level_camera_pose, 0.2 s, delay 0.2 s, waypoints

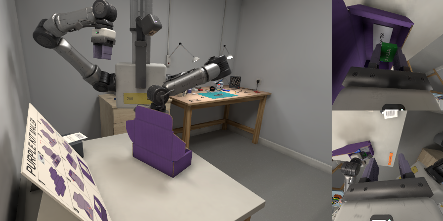R -265 27 837, -9 99 -11, -77 0 63, 50. L -25 338 764, 1 100 1, 62 -1 79, 31. Base. Camera 437, 1 29 96, 100 -4 0
R434507459491599489423500563050 L494585441501600501562499579031 B500500500

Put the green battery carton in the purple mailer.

L492585437501600501563499578030
